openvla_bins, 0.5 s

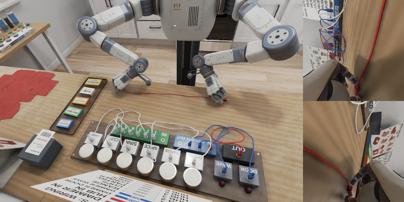R -204 -82 994, -48 15 86, -62 64 -46, 14, tips 15 26 124, 15 67 125, 6 44 74, -10 40 66, -21 39 60. L 364 -12 846, 77 55 33, 28 -75 60, 13, tips 15 -27 124, 16 -67 125, 7 -43 74, -10 -41 66, -22 -39 59. Base. Camera 1485, -12 -65 -75

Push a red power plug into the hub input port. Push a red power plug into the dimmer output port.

128 128 128 128 128 128 15 128 133 128 128 123 128 128 128 128 128 128 128 128 128 128 128 128 128 128 128 128 15 128 123 128 128 133 128 128 128 128 128 128 128 128 128 128 128 128 128
